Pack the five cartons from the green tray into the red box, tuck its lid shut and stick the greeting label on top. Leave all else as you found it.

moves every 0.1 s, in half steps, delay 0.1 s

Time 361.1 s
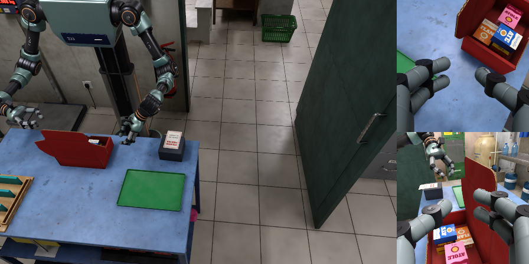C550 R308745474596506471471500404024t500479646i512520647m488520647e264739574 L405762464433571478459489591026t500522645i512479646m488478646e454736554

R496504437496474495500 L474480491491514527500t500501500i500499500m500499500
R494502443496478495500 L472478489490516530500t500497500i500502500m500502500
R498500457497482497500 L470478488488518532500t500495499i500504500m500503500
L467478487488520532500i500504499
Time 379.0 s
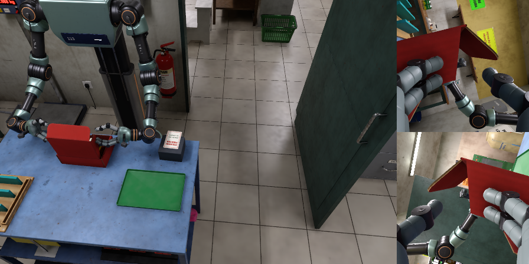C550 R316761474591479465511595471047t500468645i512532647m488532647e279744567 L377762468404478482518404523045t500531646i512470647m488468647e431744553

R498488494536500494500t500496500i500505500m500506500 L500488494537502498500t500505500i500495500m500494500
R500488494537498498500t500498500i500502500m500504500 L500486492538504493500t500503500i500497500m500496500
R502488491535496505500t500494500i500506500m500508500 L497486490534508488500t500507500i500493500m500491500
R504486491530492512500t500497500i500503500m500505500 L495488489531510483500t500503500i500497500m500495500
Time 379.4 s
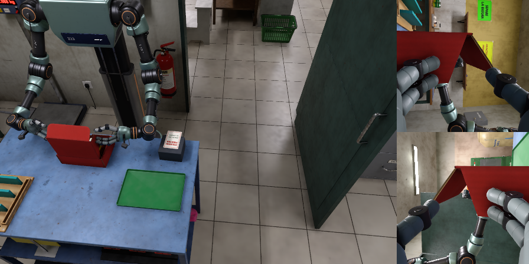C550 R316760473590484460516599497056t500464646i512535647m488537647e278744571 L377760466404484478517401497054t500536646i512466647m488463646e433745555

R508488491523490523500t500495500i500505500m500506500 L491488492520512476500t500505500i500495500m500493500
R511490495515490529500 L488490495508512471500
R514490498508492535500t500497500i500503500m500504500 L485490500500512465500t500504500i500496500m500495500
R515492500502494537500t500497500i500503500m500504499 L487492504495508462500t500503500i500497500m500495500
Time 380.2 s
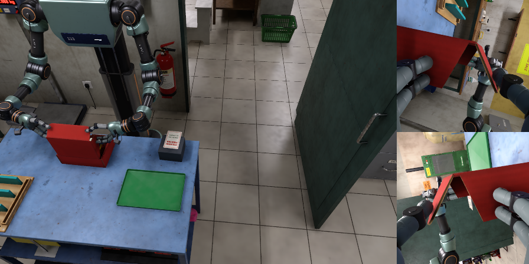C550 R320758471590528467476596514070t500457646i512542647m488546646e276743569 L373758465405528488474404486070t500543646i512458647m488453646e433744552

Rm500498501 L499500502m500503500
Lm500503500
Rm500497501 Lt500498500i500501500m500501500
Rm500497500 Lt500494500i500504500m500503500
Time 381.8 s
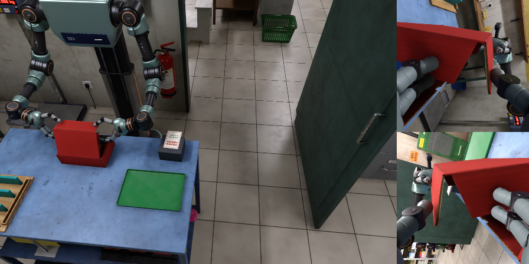C550 R322768485593524473467589467068t500456646i512542646m488542647e277745579 L374768479403523494476409535060t500539645i512465646m488459647e435745562

R505534526471480515500 L501536525467520493500
R504536522471482516500 L500538523468518490500
R504536520474484518500 L500538521470518488500t500498500
R504532513478488517500 L500534515474514489500
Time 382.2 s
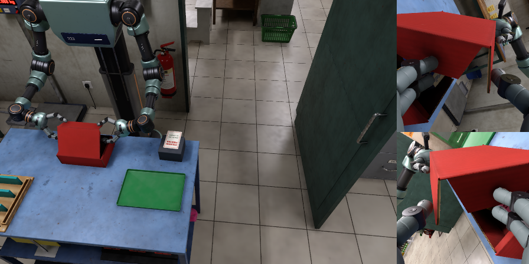C550 R322775490594529480465576445069t500456646i512542646m488542647e278745580 L374776485404527502479421557061t500540645i512464646m488458647e434746562

R503522510484492515500t500499500i500502501m500501500 L500524508480508489500t500498500i500499500
R499510504490498515500 L503512503486500487500t500501500i500497500m500499500
R496498501492506517500t500498500i500503500m500502500 L506498500487494485500t500503500i500493500m500498500
R494490500487510520500 L508492498481490483500t500504500i500492500m500497500
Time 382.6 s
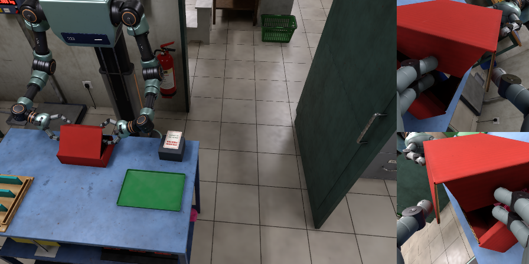C550 R322781492591537481460564434070t500456646i512544647m488543647e279746581 L375781487407535503476432569063t500541645i512464646m488458647e433746563

R494486500479510523500t500498500i500502500m500502500 L506488498474490480500t500504500i500492500m500497500
R496484499473508520500i500501500 L504486499468492484500
R496486499469504517500t500499500m500502500 L503486497467496487500t500502500m500498500
R497488497469498515500t500499500 L501488496464500491500
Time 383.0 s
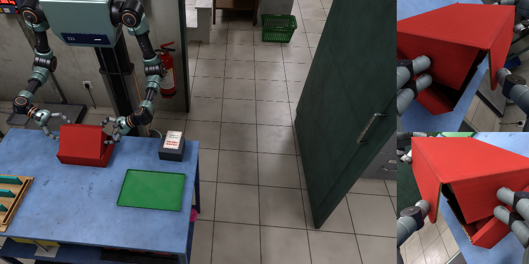C550 R321779492583546469447548430074t500454646i512546647m488544647e278746589 L376779486412546490464448577075t500547645i512455646m488456647e435746571

R498488494466494514500t500498500m500502500 L498488494463504494500t500502500m500498500
R500488494466494512500 L498486494463506496500t500501500
R501486498465496510500t500498500i500501500m500502500 L499486496463506496500t500501500i500498500m500498500
R500486500466496512500 L499486498462506496500
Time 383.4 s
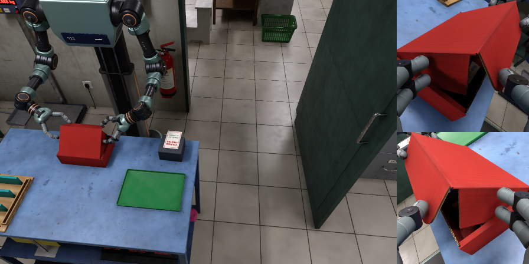C550 R321776490579546461446525420078t500451646i512546647m488546647e278745593 L376777484414547480463471588079t500550645i512454646m488454647e435746575

R500486500466496512500t500499500i500502500m500502500 L500484500462504496500m500498500
R500484500465496510500 L500486500462502496500
R502486499467496509500t500499500i500502500m500502500 L498486501464504498500i500498500m500498500
R503490497475490507500 L496488499470510498500t500499500m500499500
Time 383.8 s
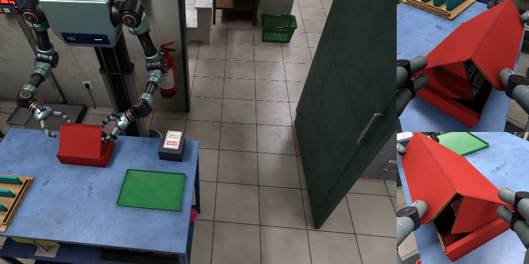C550 R321773490577542452447501415081t500449646i512548647m488548647e278745597 L376774483414542470466497594082t500551645i512452646m488452647e436746579

R507494494487480504500t500500499 L495492495481516499500
R510498491501472502500 L491498492497524497500
R511502488509468504500t500501500 L487502491507532496500
R511502488514466504500 L485504490511536495500
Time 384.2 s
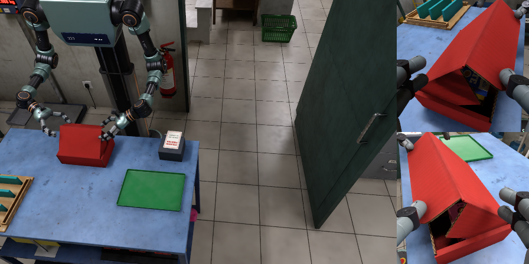C550 R322772489582539458458490410082t500449645i512549647m488549647e278745593 L375772483412539474477511597083t500551645i512451646m488451647e436746576

R512504490514466504500 L485504492513536494500t500498501
R513504494518470503500 L486504496517530493500
R510506497521476502500 L489504499521524492500
R506504498521484500500 L492506500521518492500t500497500
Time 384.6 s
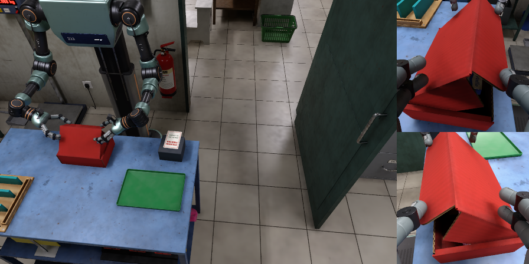C550 R324773487588545482480499402082t500450645i512549647m488549647e281746577 L372774481410544500501501600083t500551646i512451646m488451647e430746561

R504504499517490501500 L496506501517512493500
R502502501511496501500 L498502501510504497500
L501500502
hold
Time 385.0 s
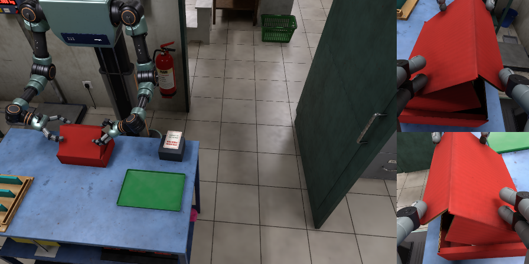C550 R325774487588546495488510401082t500450645i512549647m488549647e283745569 L371775481413547514510490599082t500551646i512451646m488451647e427745553

Rm500499500 Lt500497500
Rm500498500
R501502502 L501504502
R501510504498502501500 L499510502498500501500
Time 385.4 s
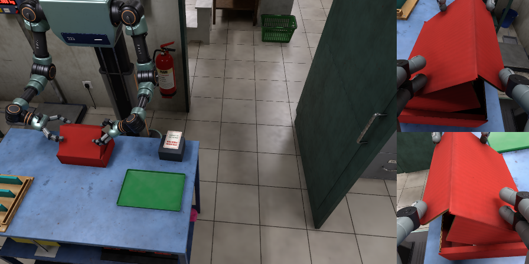C550 R325774487588547495488511401083t500450645i512549647m488550647e283745569 L371775482412546513509489599083t500551646i512451646m488450647e427745553

R501518502494502502500m500498500 L498518501494498500500
R499522498490502501500m500498500 L499524498490498501500m500501500
R498524494488502501500 L500524494487500499500
R499524490488500501500 L499524488487500499500
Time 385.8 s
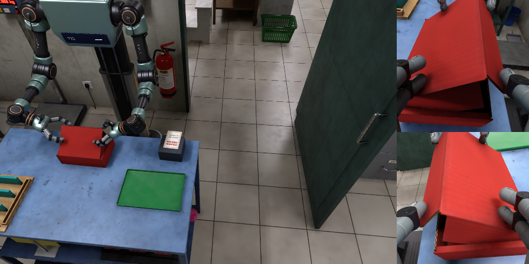C550 R325778487588547491487505401082t500449645i512549647m488549646e283745570 L371778482412546511509495599083t500551646i512451646m488451646e427745554

R500524492488500503500 L499524490488498501500t500496500
R500524500484500502500 L499524498482498503500t500495500
R501524510478500502500 L500524508478500502500
R500524515473500501500t500502500 L501524512474500503500m500501501
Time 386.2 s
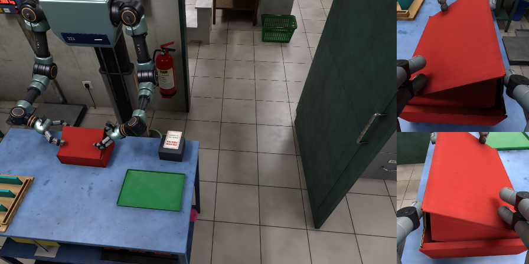C550 R325783485587547486487494401082t500449645i512549647m488548646e284746571 L371783480412546505509506599083t500552645i512451646m488451646e427745555

R501522512476502503500m500500501 L501522512476500503500t500494500
R500520508480502502500 L500520508480498504500
R500516506488500501500 L502516506488500501500
R500510506500500500500 L501510504500500500500m500504500
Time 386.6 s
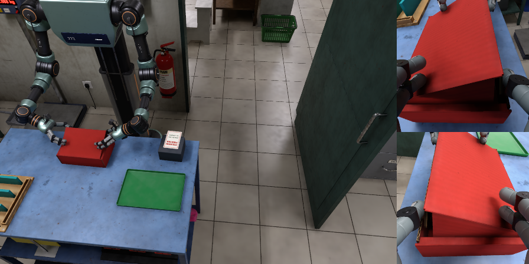C550 R325787488587545478487478403083t500450645i512549647m488550647e284747577 L371787482411545498509522597083t500550645i512451646m488449647e427747561

R502506508512500499500t500502500m500498500 L500506506510500499500
R502504514518500499500m500497500 L501504512518498497500m500506500
R503504518522500498500m500496500 L501502516522500496500
R502502520525500499500t500499500m500494500 L502502520526500495500m500508500
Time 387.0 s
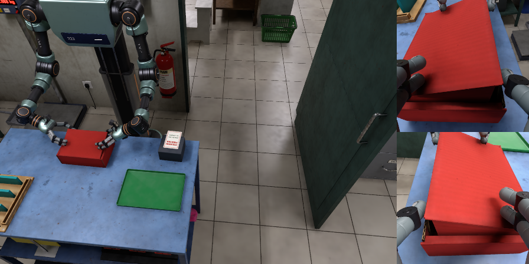C550 R326788489587546481487485402082t500451645i512549647m488552647e284747578 L371788484411546501508515598083t500549645i512451646m488447646e427747562

R502504520525500499500 L504504520526500497500m500509501
R501504512524500497500m500494500 L502506514524500497500t500502500m500508500
R501504504520500496500m500496500 L502506506520500498500t500504500
R500502500 Lm500505500
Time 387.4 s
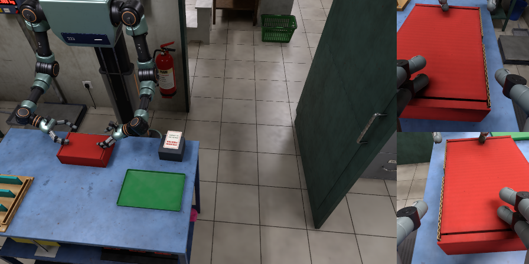C550 R326789492588547489487502401081t500450645i512549647m488548646e284747577 L371789487412547508509499600078t500547645i512451646m488453646e427747560

L501504502
Rm500499501 Lm500503501
Lm500502501
R501496502t500507500i500494500m500491500 L501498504t500493500i500507500m500509500
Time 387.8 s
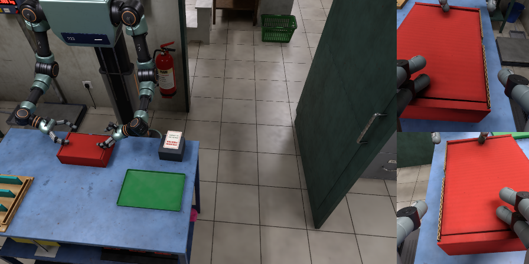C550 R326789492588547490487503401081t500450645i512549647m488547646e285746575 L371789486412547509509497600080t500550645i512451646m488453646e427746559

R501478502t500512500i500489500m500488500 L501480504t500488500i500513500m500513500
R501462502t500511500i500489500m500488500 L501462502t500489500i500513500
R501456502t500508500i500488500m500488500 L499454502t500491500i500512500m500512500
R501464504t500511500i500488500m500488500 L499464504t500489500i500512500m500512500
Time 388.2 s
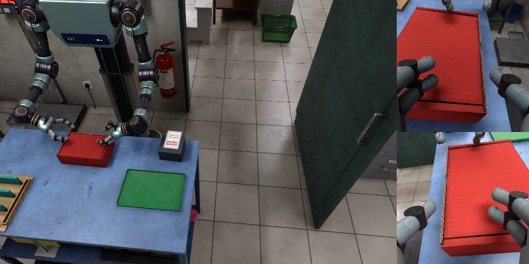C550 R326784492588547490487504401060t500461645i512539647m488536647e284746576 L371784486412547510509496600058t500539646i512463646m488465647e427746560

R501478504t500511500i500488500m500489500 L501480504t500489500i500512500m500511500
Rt500512500i500489500m500495500 Lt500489500i500506500m500505500
Rt500505500i500494500m500496500 L500498500t500495500i500505500m500503500
Rt500501500i500498500m500499500 Li500501500
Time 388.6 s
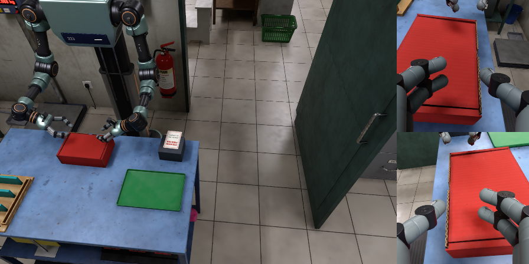C550 R326780492588547490487504401035t500473646i512525647m488525647e283746577 L371781487412547510509495600035t500526646i512474646m488475647e428746560

Rt500506498i500495498m500493498 Lt500494498i500506499m500507499
Rt500502499i500498499m500498499 Lt500499500i500501500m500501500
R501490502t500506499i500495499m500496499e501492498 L501490502t500494498i500504499m500504499e499492498
R501474502t500499501i500501501m500502501e501476496 L501476502t500501501i500500501m500498501e499476498
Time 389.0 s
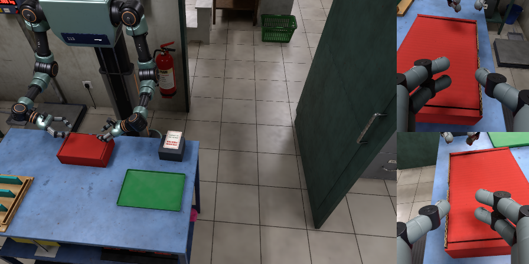C550 R326780492588547490487504401027t500477644i512522646m488521646e283746577 L371781487412547510509496600028t500523645i512477646m488479646e428746560

R501458502e499460496 L501458502e499460498
R499450502e499454498 L501450502t500503501e499454498
R499452502e499456498 L501450502m500499500e499456498
R501460502e501458498 L501460502e499458498
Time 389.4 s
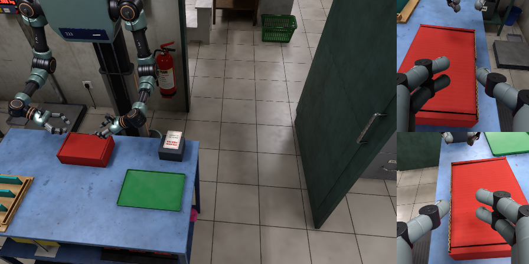C550 R326772492588547490487504401029t500476645i512522647m488522646e283740577 L371772486412547510509496600029t500524645i512477647m488478647e428740560

R501474502e503470497 L501474502e497470497
hold
hold
hold
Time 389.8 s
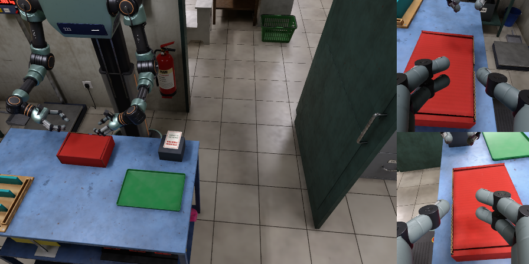C550 R326768492588547490487504401029t500476645i512522647m488522646e283734576 L371768487412547510509496600030t500524645i512477647m488477647e428734560

hold
hold
B496503496
B485511485
B472520472
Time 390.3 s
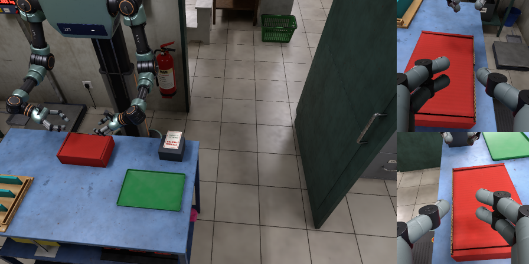C550 R326768492588547490487504401029t500476645i512523647m488522646e283734577 L371768487412547510509495599030t500524645i512477647m488477647e428734560

B465525465
B466524466
B476517476
hold
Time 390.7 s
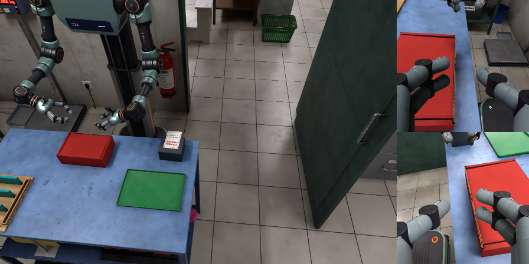C550 R327767508587547482478504403029t500476645i512523647m488522646e292734596 L372768499413547518518496598030t500524645i512477647m488477647e435734566

hold
hold
hold
hold
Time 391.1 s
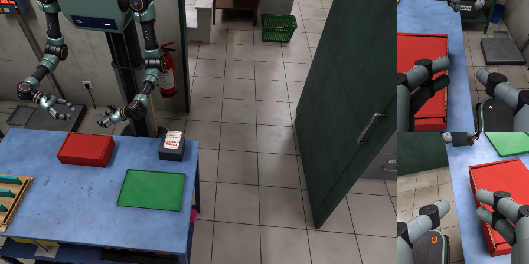C550 R327768509586547481476505403029t500476645i512523647m488522646e294734598 L372768499414547519519495598030t500524645i512477647m488477647e436734566

hold
hold
hold
hold
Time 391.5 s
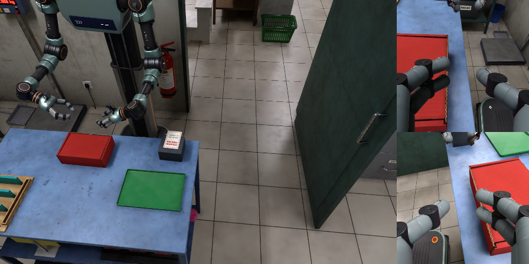C550 R328767511586547481476504403029t500476645i512523647m488522646e294734599 L372768500414547519520496598030t500524645i512477647m488477647e436734567

R496502495
R498498501 Lt500498500i500502500m500502500
R493480504 L514480506t500497499i500503499m500503499
R481458505 L532458510t500499500i500501500m500501500
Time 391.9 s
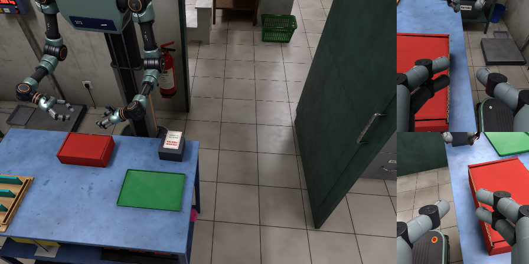C550 R327768509586547481476505403029t500476645i512523647m488522646e294734599 L372768499414547519519495598029t500524645i512478647m488478647e436734566

R471470479498496501500 L553452510493496496500t500499500
R468508445496490501500 L565462509485492490500
R472538423496488501500 L567480508482490487500
R475546420496488501500 L562492507479488485500
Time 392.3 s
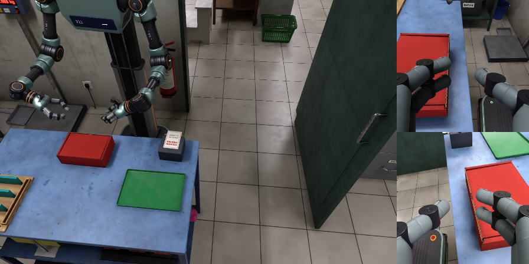C550 R322764505587547483479503402029t500476645i512523647m488522646e290732592 L381761501415551514517500599026t500522645i512479647m488479647e447732570

R480542429496490501500 L561500510477488484500
R481538441497490503500 L568500514472486481500
R486528458499492502500 L573500517469486480500
R492514479 L575500516469484480500
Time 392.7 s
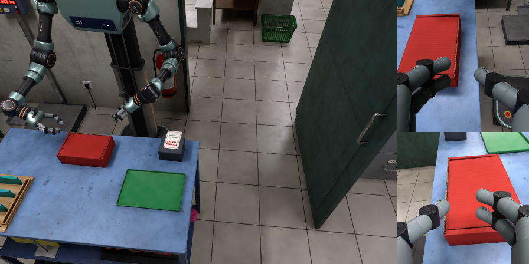C550 R317774490588546489487501401029t500476645i512523647m488522646e289724569 L394760501421562498509515599026t500522645i512478647m488479647e464727579

L572500513472484481500
L574502512469484480500
L574506512469484480500
L576510512469484480500
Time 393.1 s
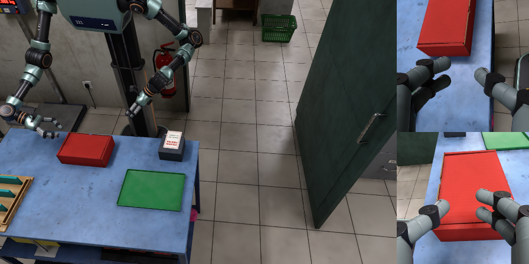C550 R316775487588547491489500401029t500476645i512523647m488522646e289720563 L410761503433570475502535594026t500522645i512478647m488479647e486709588

L572514511472484481500
L557514509477488486500
L541512507482490488500
L537510506485492490500
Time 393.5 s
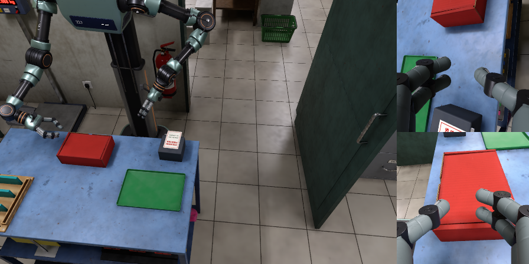C550 R316776487588547491489501401029t500476645i512523647m488522646e289720563 L425764505446571456498552586026t500522645i512478647m488479647e501686586

L538510508485492490500
L536512509485492490500
L535514507485492490500
L537516506487492489500
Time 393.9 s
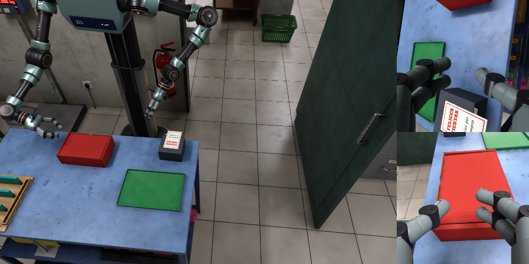C550 R316776487588547491489501401029t500476645i512523647m488522646e289720563 L432767506453570446498561579026t500522645i512478647m488479647e504680585

L538516508487492491500
L541516507485492490500
L546518508482492488500
L550520509482490487500
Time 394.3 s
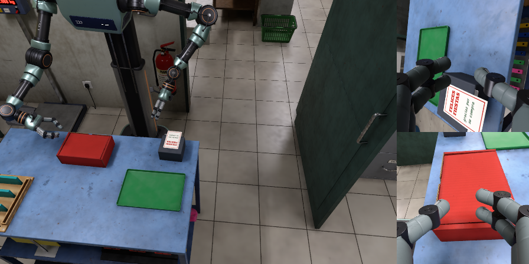C550 R316776487588547491489501401029t500476645i512523647m488522646e289720563 L440771507461567437498568573026t500522645i512478647m488479647e503680590

L553524510479490485500
L557524509477488484500
L561528510477488484500
L554534507479488485500
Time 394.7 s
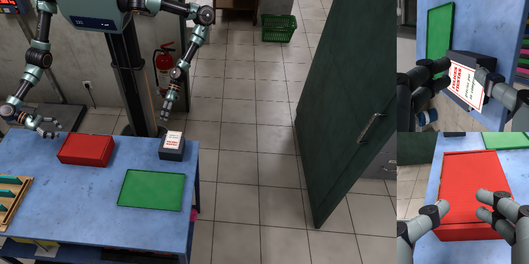C550 R316776487588547491489501401029t500476645i512523647m488522646e289720563 L452776508472560425500578563026t500522645i512478647m488479647e499686600

L541540505482490487500
L534548503482492487500
L523552502485494490500
L510560499487494491500
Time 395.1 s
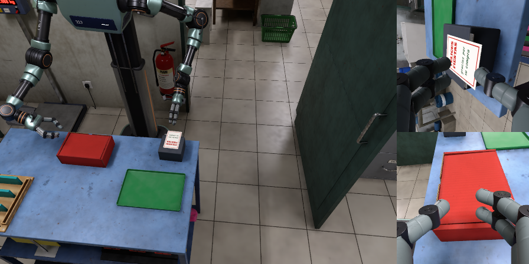C550 R316775487588547491489501401029t500476645i512523647m488522646e289720563 L461784508483552416504586552026t500522645i512478647m488479647e489698611

R501498502 L499548498492496494500
L496524501
L499506502
hold
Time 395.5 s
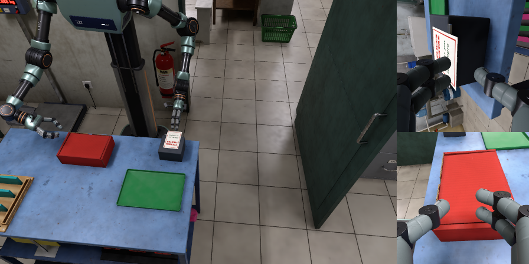C550 R316776487588547491489501401029t500476645i512523647m488522646e289720563 L463793508488547412506588546026t500522645i512478647m488479647e478709614

hold
hold
L496496485
L493496469
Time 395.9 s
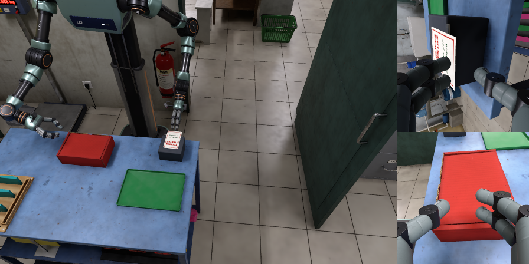C550 R317775487588547491489501401029t500476645i512523647m488522646e289720563 L463794508488547412506588547026t500522645i512478647m488479647e478709614

L493498460
L495500466
L496498480
hold
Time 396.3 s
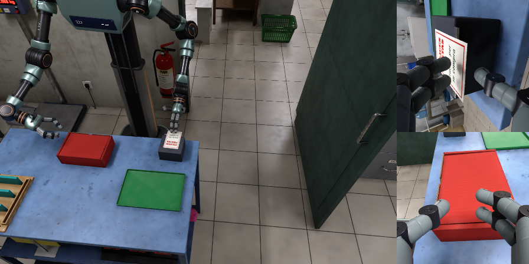C550 R317776487588547491489501401029t500476645i512523647m488522646e289720563 L462794500488547412506588546026t500522645i512478647m488479647e477712610

hold
Lt500496500i500505500m500505500
L501498502i500506500
Lt500496500i500506500m500505500
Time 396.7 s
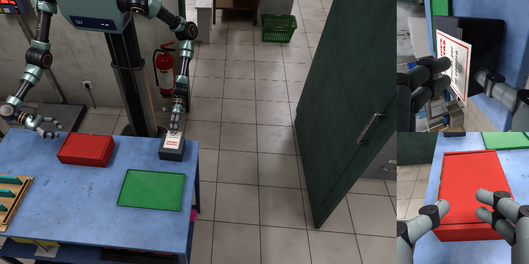C550 R317775487588547491489501401029t500476645i512523647m488522646e289721563 L461793500488547412506588546025t500521645i512479647m488479647e477712609

Lt500496501i500506500m500506500
Lt500496501i500506500m500505500
Lt500495500i500506500m500506500
Lt500494500i500506500m500506500
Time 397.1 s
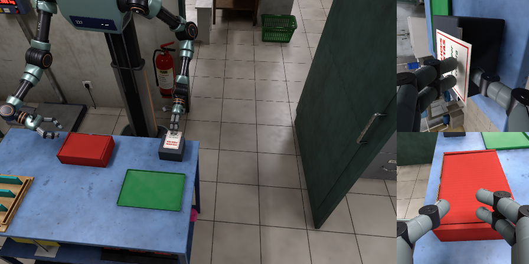C550 R317776487588547491489501401029t500476645i512523647m488522646e289720563 L462794499488547413506588547012t500516646i512487647m488486647e477712609

Lt500494500i500506500m500506500
Lt500494500i500506500m500506500
Li500502499m500503499
Lt500489494i500510495m500509495
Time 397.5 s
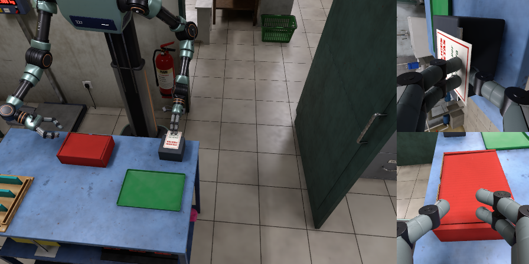C550 R317775487588547491489501401029t500476645i512523647m488522646e289720563 L462793500488547412506588546001t500510646i512492648m488491648e477712609

Lt500480488i500518491m500516491
Lt500474483i500524487m500522488
hold
hold
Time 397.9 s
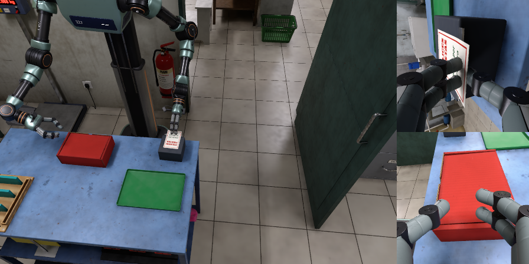C550 R316776487588547491489501401029t500476645i512523647m488522646e289720563 L461793499488546412506589546000t500507644i512493647m488493646e477712609

Lt500477486i500522488
hold
L500502506
L502494514
L502484522
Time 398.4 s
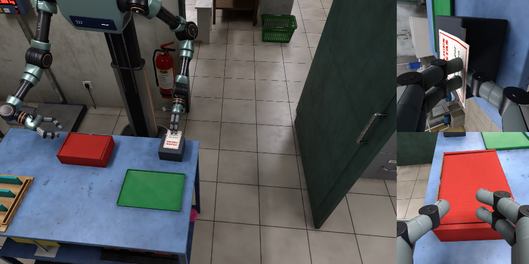C550 R317776487588547491489501401029t500476645i512523647m488522646e289720563 L461792499488546412506589546000t500506644i512493646m488494646e477712609

L504470530
L504452530
L502438522t500481488i500523487m500522488
L500432515500502500500
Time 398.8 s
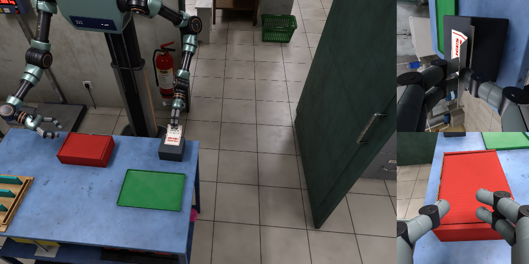C550 R317775487588547491489500401029t500476645i512523647m488522646e289721563 L462786504488547413506588547000t500504643i512493646m488493646e483705611

L496430507500508500500
L492430500499514498500
L480438497499518498500
L452454487501528498500
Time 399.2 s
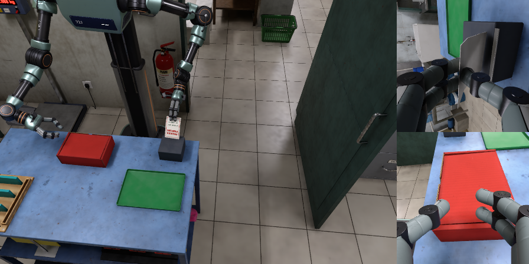C550 R317776487588547491489501401029t500476645i512523647m488522646e289720563 L461772505482548414511588546000t500505643i512494646m488494646e497688605

L429474477502534499500
L415486470501538498500
L415490472501536498500
L431492478499530498500
